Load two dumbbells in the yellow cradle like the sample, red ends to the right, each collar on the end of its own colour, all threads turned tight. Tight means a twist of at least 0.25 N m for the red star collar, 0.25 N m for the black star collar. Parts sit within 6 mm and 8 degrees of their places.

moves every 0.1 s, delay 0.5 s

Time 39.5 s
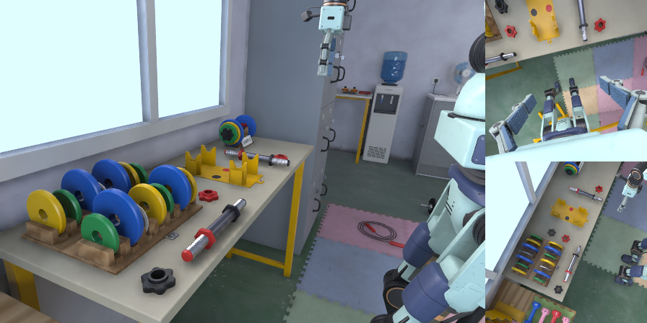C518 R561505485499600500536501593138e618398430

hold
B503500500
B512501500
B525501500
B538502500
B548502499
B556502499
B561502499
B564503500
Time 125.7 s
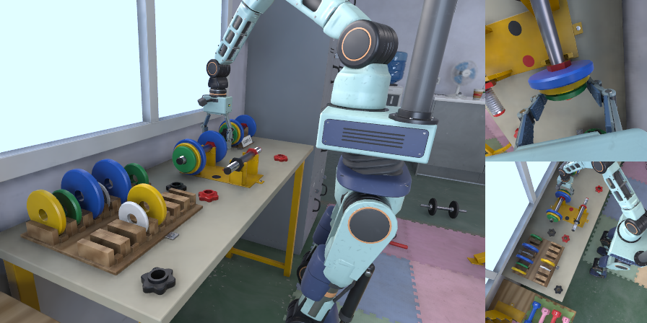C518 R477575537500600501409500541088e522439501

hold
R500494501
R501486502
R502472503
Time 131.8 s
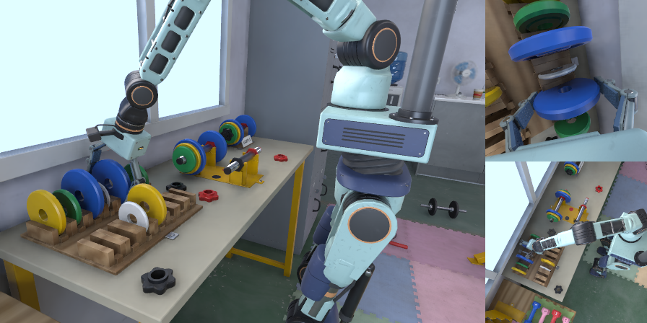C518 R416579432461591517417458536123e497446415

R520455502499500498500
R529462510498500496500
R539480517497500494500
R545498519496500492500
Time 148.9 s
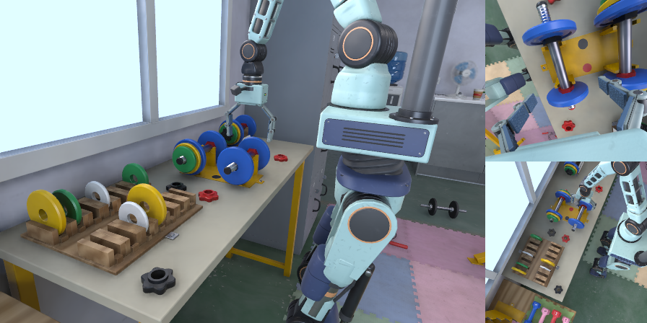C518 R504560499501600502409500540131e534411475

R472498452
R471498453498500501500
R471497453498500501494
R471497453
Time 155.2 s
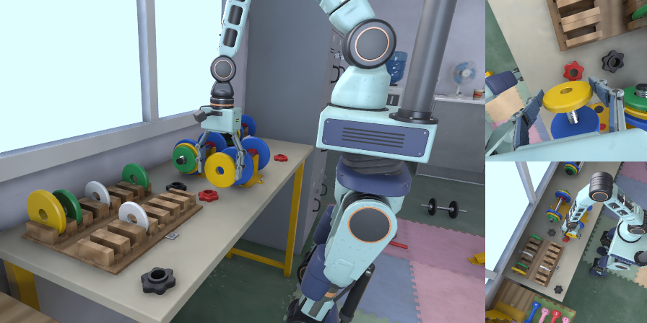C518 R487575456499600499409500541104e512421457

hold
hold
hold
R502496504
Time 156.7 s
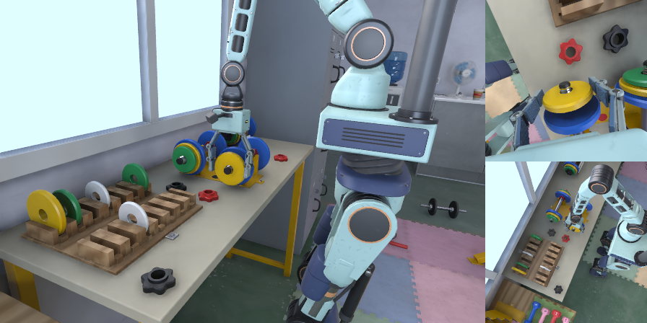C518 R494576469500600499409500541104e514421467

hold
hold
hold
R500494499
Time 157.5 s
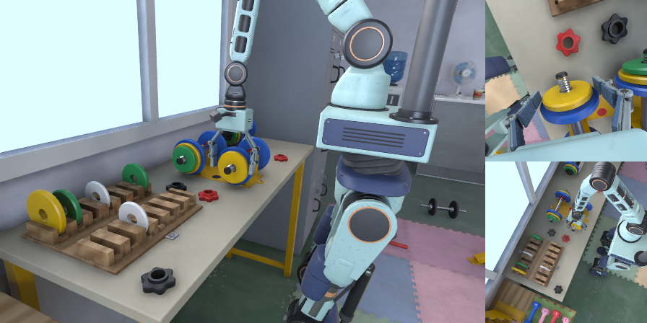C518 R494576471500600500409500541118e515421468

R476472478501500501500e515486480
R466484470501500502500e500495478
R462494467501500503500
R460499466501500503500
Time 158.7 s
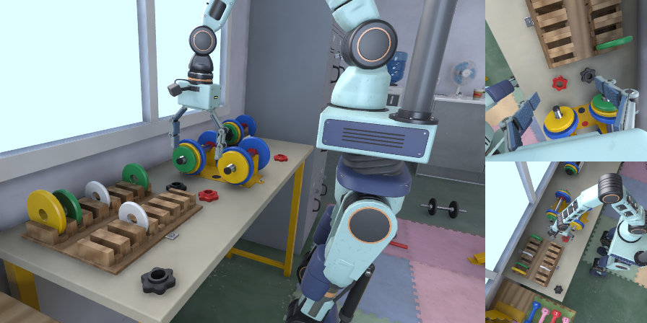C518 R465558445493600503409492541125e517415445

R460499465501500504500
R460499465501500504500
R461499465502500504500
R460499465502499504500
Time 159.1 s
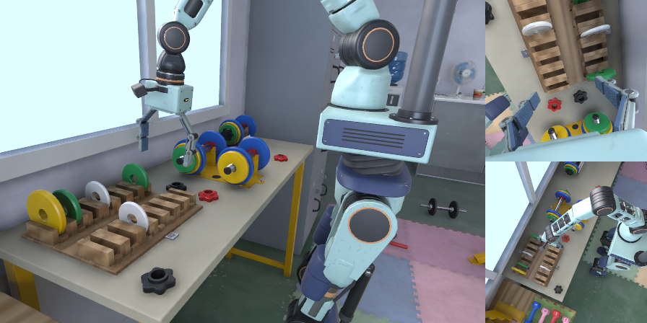C518 R448557429488599506409487540125e510421435

R460499466501499504500
R460499466501500504500
R461500466501500504500
R468508471501500503500
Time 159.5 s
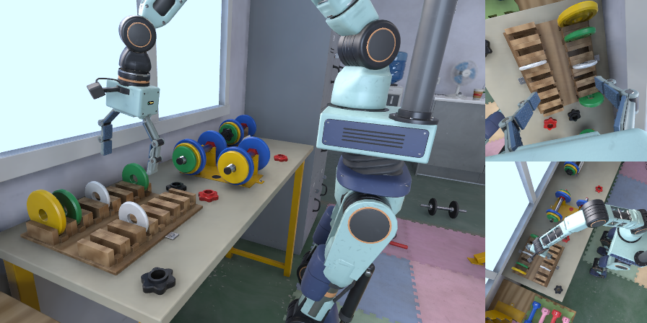C518 R430556414484598508410482540125e504431426

R476516480501500503500
R486517490
R494512497
R498507500
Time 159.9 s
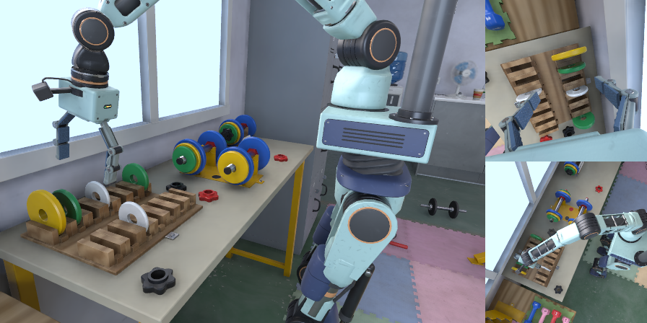C518 R413556399479597510411477539125e497444417

R499505501
hold
hold
hold
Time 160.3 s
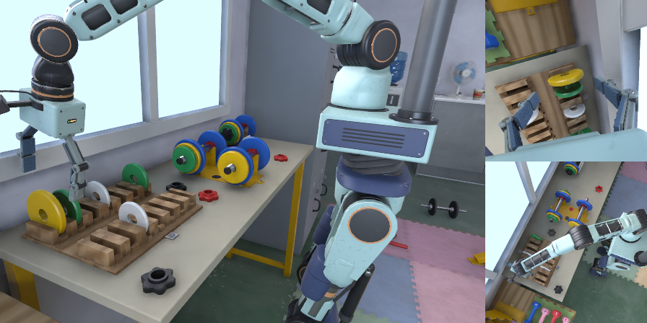C518 R404562392477597512412474539125e493455413

hold
hold
R499504500
R498509500
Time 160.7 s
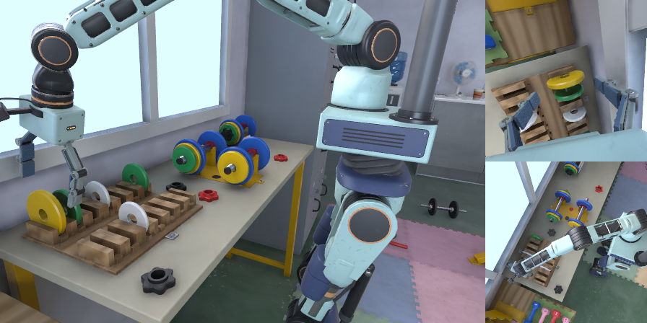C518 R404564392476597511412474539125e493456413

R496517502
R494523503499499500500
R493527503
R493525503
R495519501
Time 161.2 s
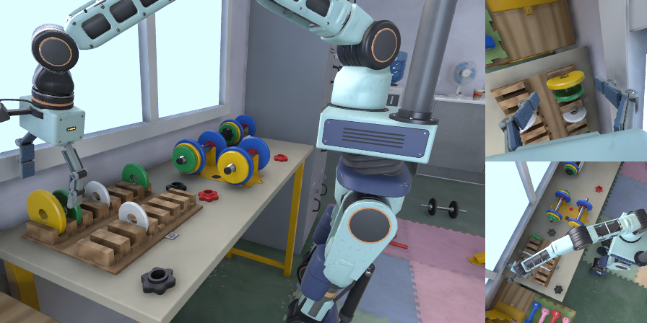C518 R404565392476597511412474539125e492457413

R497512501
hold
hold
R500500500
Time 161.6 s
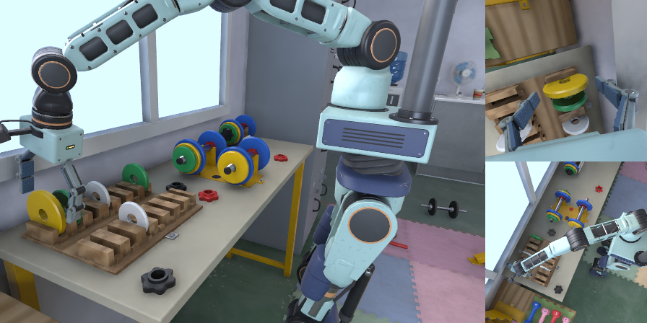C518 R401576393477597510411474539125e489467414

R500500500500500500466
hold
hold
hold
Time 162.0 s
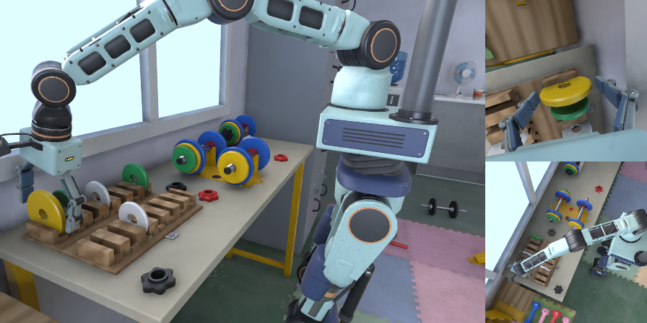C518 R400579393476597510411474539125e489470414

hold
hold
hold
hold
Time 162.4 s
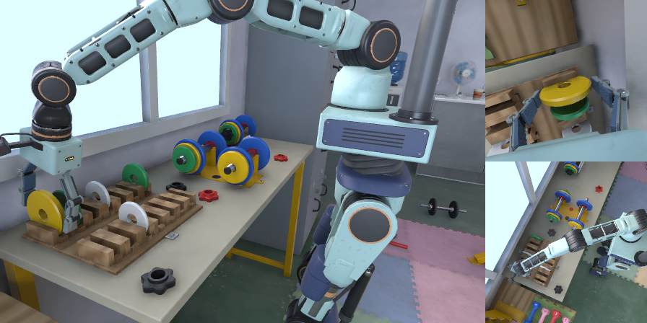C518 R400579393476597510411474539104e489470414

R501494499
R503486498
R505469497
R507455498
R510447505
R514449514500500499500
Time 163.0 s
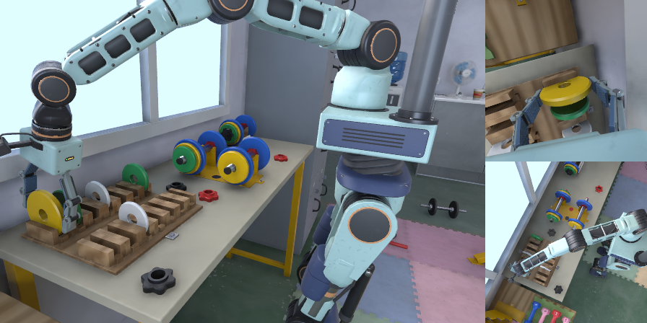C518 R400579393476597510411474539104e489469414

R522462527499501498500e515455515
R530476536499501498500
R535487543499500498500
R536491542499500497500
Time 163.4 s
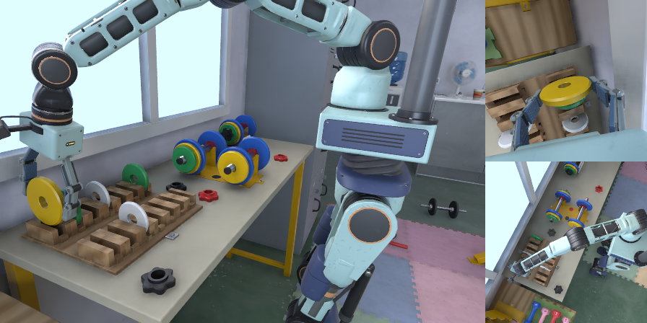C518 R403566393476597510411474538104e493455415

R536495543
R535495542500500497500
R536495542499500497500
R535495542499500497500
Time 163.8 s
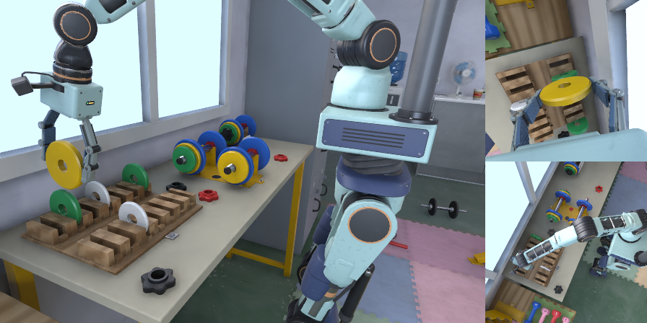C518 R413552405478597509411476539104e500436423

R536496543499500497500
R536495542499500497500
R536495542
R535495542500500498500
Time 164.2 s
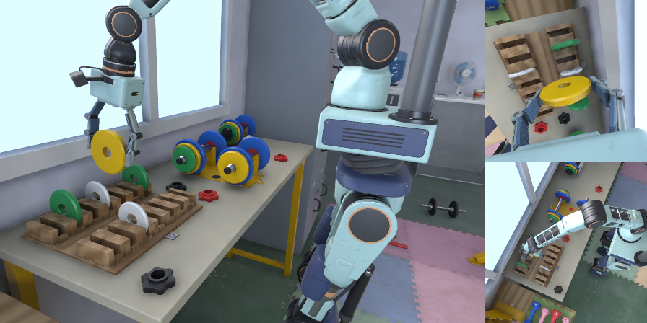C518 R429551423481598508410479539104e508424433

R536495542499500497500
R535495541499501497500
R536496543499501497500
R536496542
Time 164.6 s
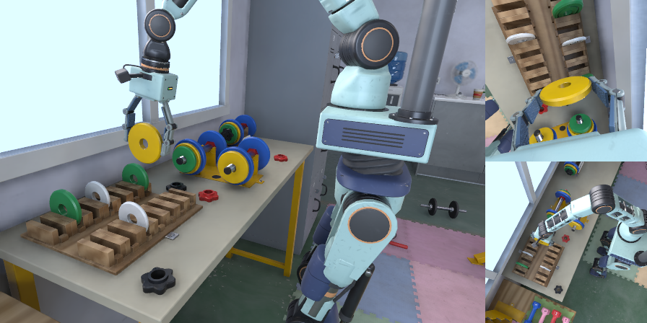C518 R444550442484599506410483539104e516416445

R535495542499500498500
R535495541499500497500
R535495541499500497500
R536496542
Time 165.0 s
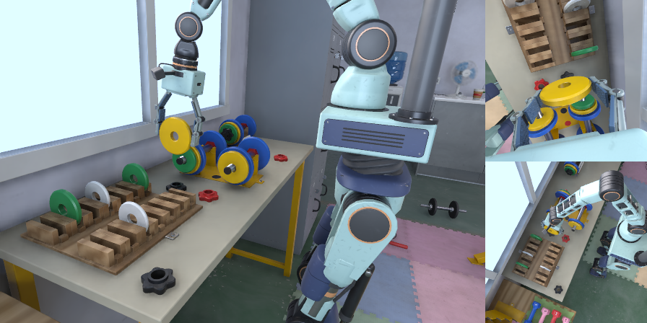C518 R459549460487599505409486540104e524411455

R535496542500500498500e517496515
R536496542499500497500e516498515
R534495542499500497500
R535495542
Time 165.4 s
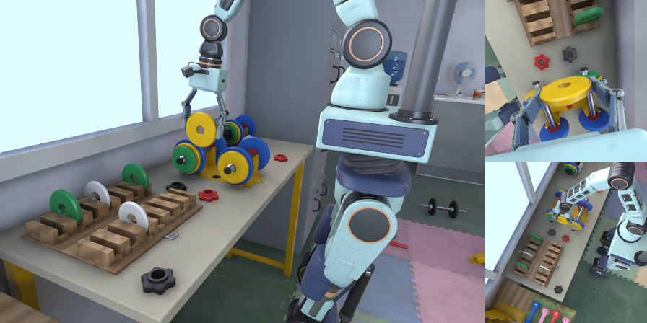C518 R475548478490599503409490540104e533408465

R535495542500501498500
R535496541500501498500
R535497542499500498500
R536499542499500498500
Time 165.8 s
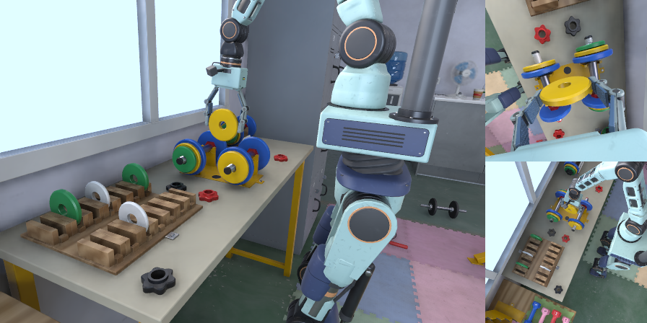C518 R490547497494600502408494540104e541406472

R534508539500500498500
R530520533500500498500
R521534522500500498500
R512545511
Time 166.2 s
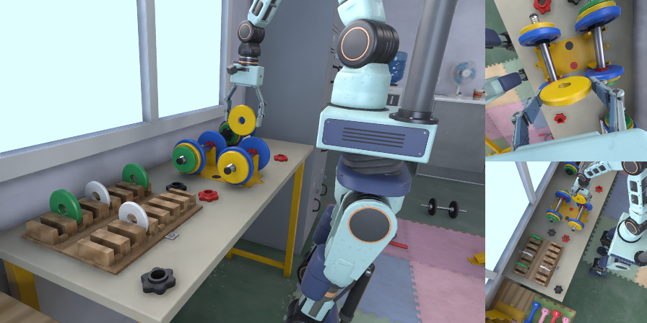C518 R505546515496600501408496540104e548407480

R504548500
R499542495
R497527494
R498514496
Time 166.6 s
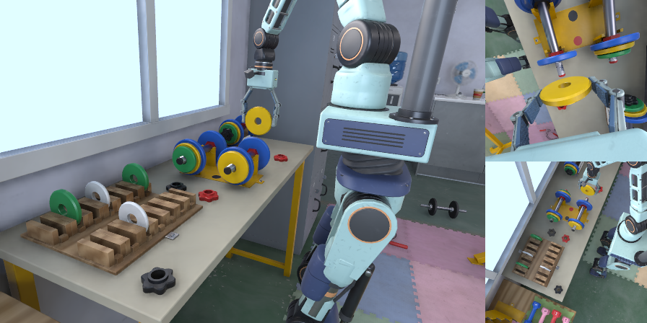C518 R519553531499600500408499540104e550413492

R499505498
R499503499
R499500499
R500498499
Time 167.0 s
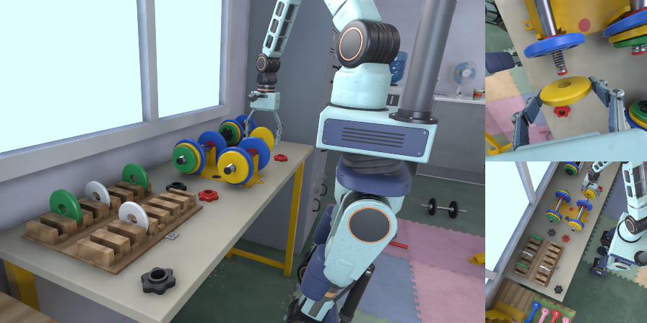C518 R521573531500600500408500540104e543424502

hold
hold
hold
R499497495499500500500
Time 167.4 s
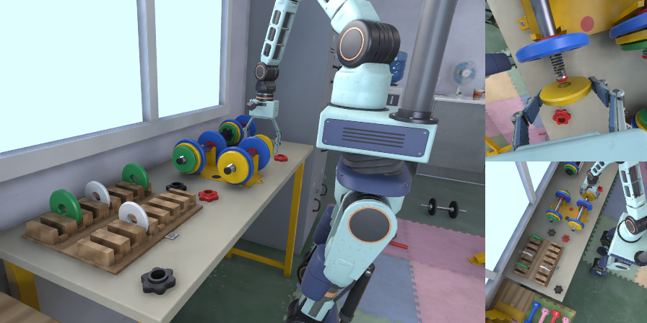C518 R520576531500600500408500540104e542426504

R498497491
R495497486499500500500
R493498482
R490498476
R489497475
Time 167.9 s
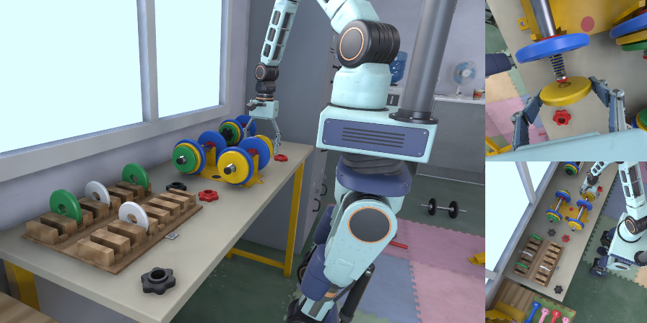C518 R520576531500600500408500540104e542426503

R492498479
R494498486
hold
R499500498500500500514
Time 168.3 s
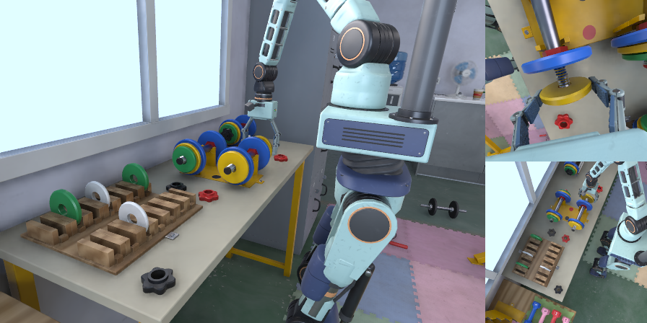C518 R518576524500600499408500540104e539424500

hold
hold
hold
hold
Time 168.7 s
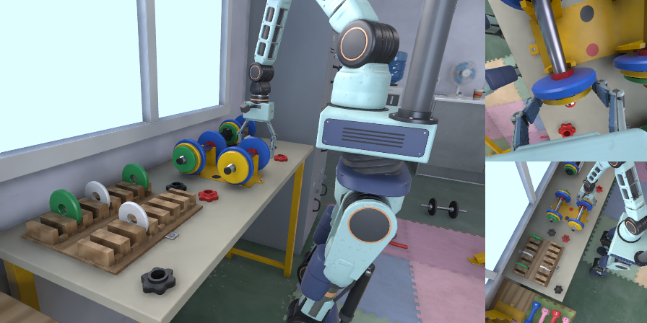C518 R515576516500600499408500540104e535424497

hold
R501494500
R501486501
R501474503
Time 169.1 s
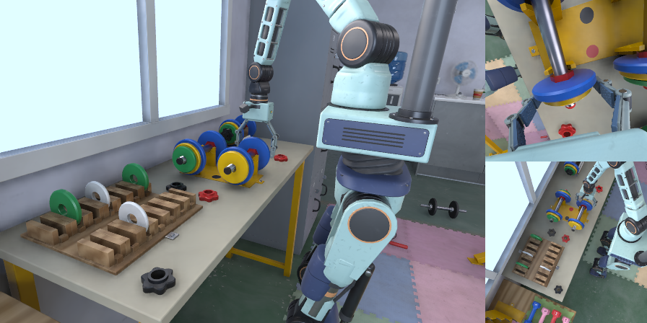C518 R514576516500600499408500540118e535424497

R500465503500500500497e518477480
R492460496e514475473
R482462487e508478470
R470475478e496487474
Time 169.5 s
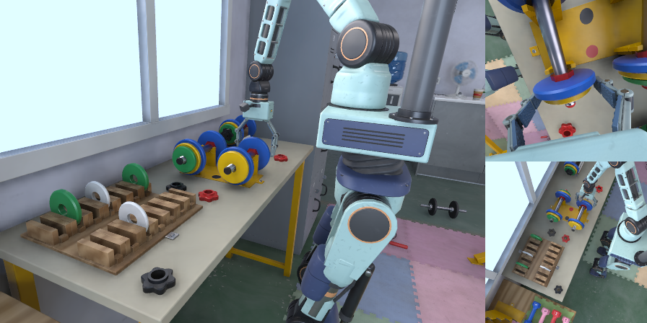C518 R515573516500600499408500540118e537421495

R462490471e484497480
R458498469
R458500468
R458500468
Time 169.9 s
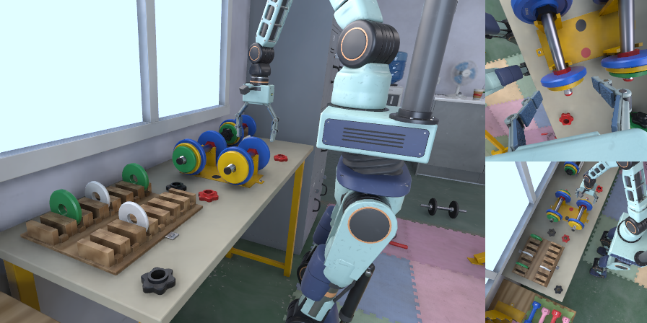C518 R511557514500600499408500540115e543411485

R458500468500500501495
R458500468
R458500468
R459500469500500500500
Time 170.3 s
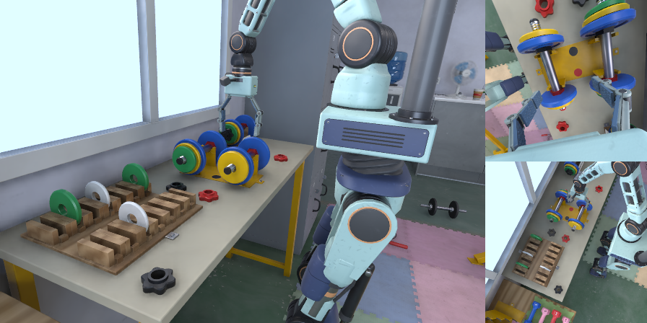C518 R494555502500600499408501540115e534411477

R459500468
R459500468
R458500468
R458500469
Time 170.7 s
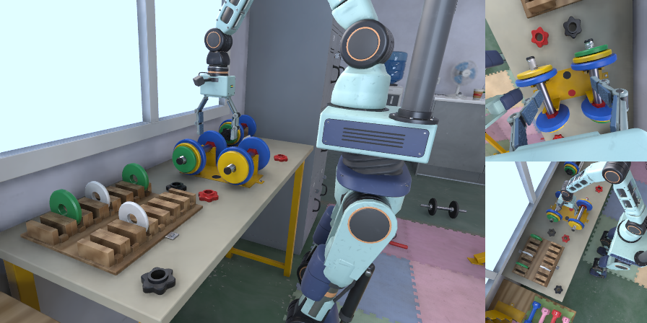C518 R476554488500600499408500540110e525414470

R458500469
R459500469
R458500468
R458502468
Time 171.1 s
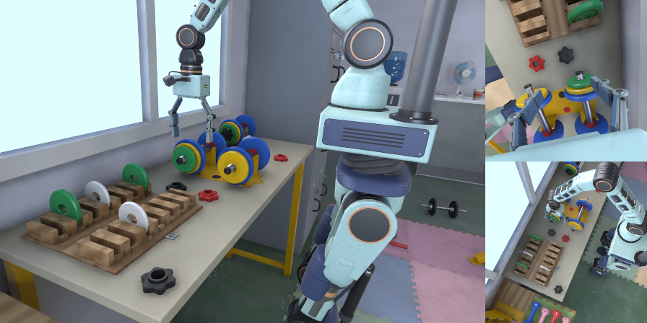C518 R458554474501600499409501540110e515419464

R461506470e478524480
R471517478e480525484
R481526485e482525491
R491524494e488518497
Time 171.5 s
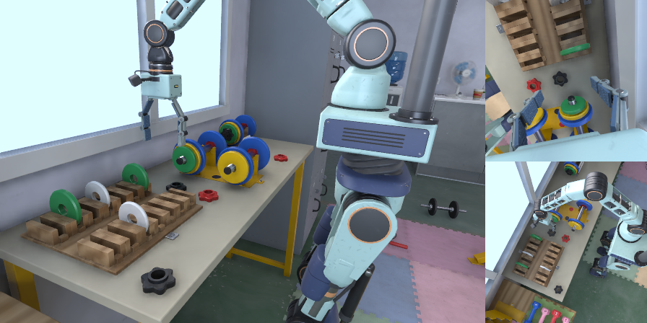C518 R440554460501600499408501540110e505427457

R497515499e495509500
R500507500e498503501
R500504500e499501501
hold
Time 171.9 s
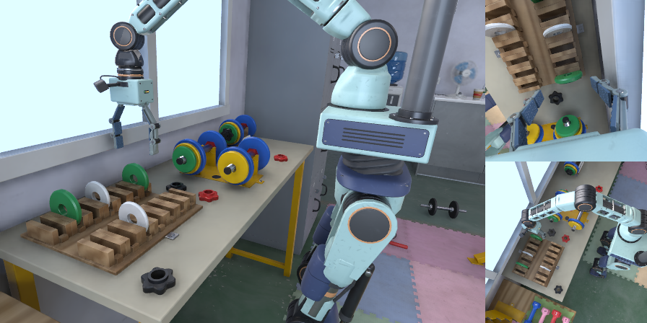C518 R426561450501600499408501540110e496439451

hold
hold
hold
hold
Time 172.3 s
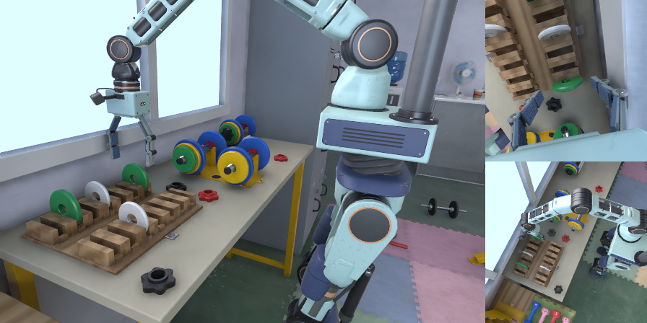C518 R425565449500600499408501540110e494441451

R500507500501500500500
R500514501
R500525500
R500531500
R500528500
R500518500
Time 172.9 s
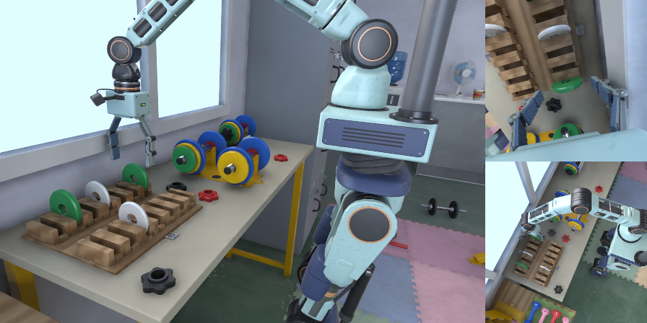C518 R425566449500600499408500540110e494442450

R500509500
hold
hold
R501499500500501500466
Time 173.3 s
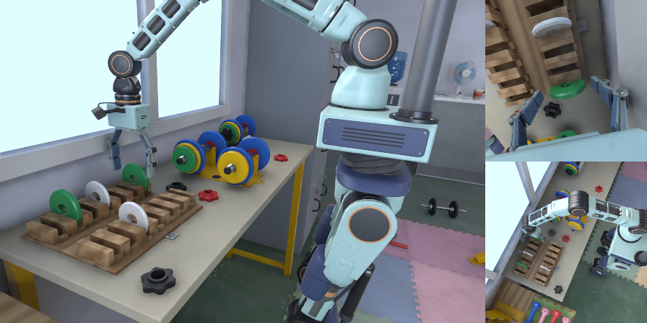C518 R426577449501600500408501540110e490449450

hold
R500500500
hold
hold
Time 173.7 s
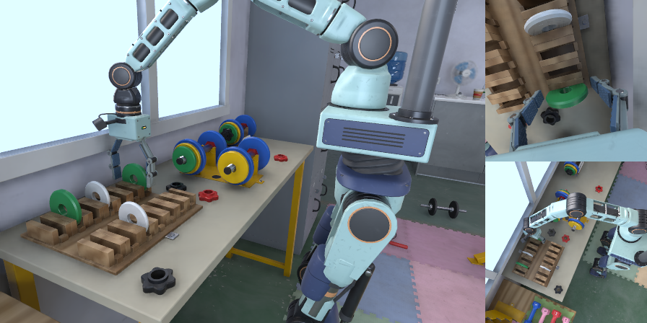C518 R425580449500600500408500540110e490451450

hold
hold
hold
hold
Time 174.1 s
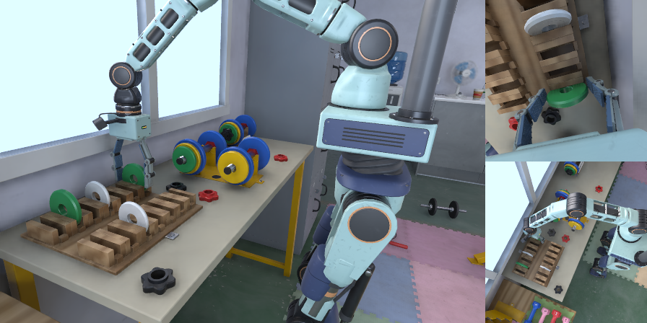C518 R425580449500600500409500541089e490451450

hold
R500501500
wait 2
R500496500
R500489500
R500474501
R503463501
R516463502
R532474504
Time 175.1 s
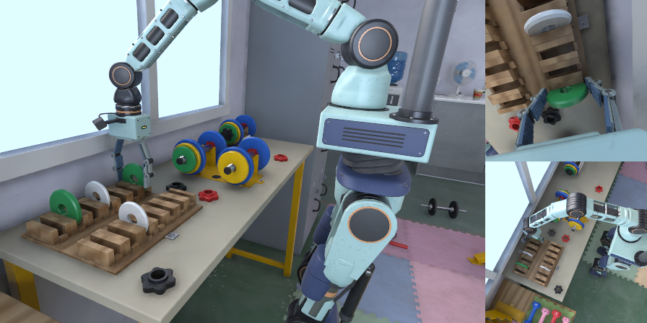C518 R426580449500600500409500541088e490451450

R542490505
R548502506
R550509506
R549509506
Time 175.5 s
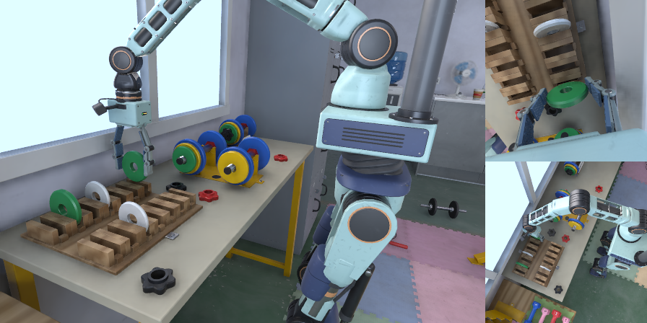C518 R428568450500600500409500541088e495440451

R549509506
R550508506
R550508506
R548509506
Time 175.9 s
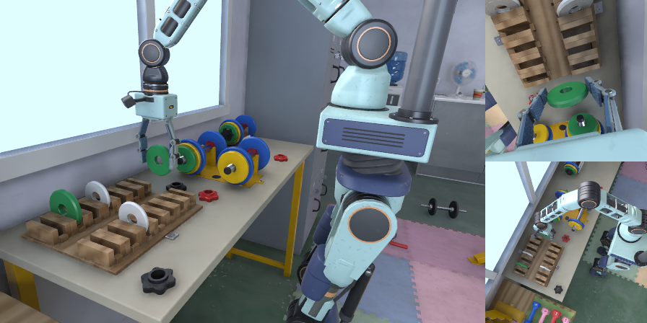C518 R448567452499600500409499541088e503429452

R545508505
R538506504
R526504503
R514502502
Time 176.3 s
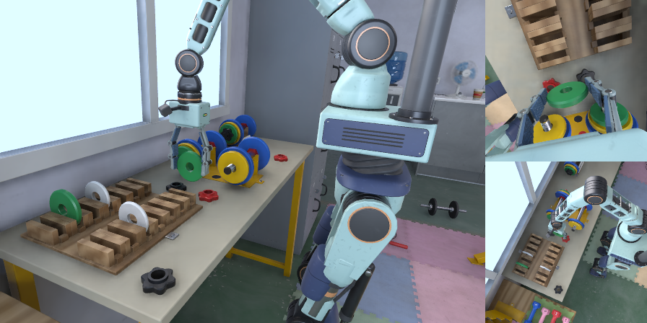C518 R470572455499600500409499541088e508423454

R507500501
R504499501
R502499500
hold
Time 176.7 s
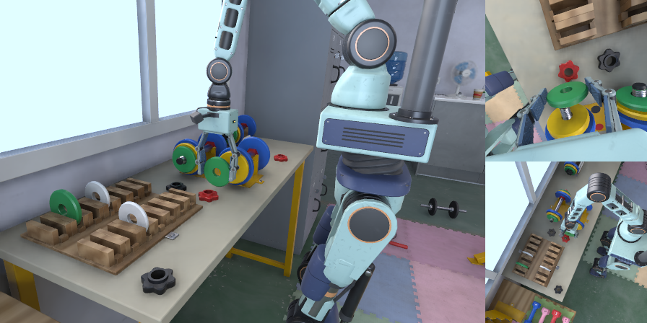C518 R486575457499600500409499541088e510421455

hold
hold
hold
R502497503501500500500
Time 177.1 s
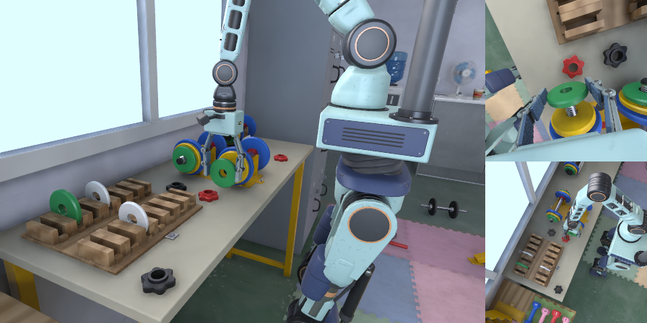C518 R488576457500600500409500541088e510421456

R505496506
R506497509501500500500
R506498513
R507498517
R509499519
R508499516
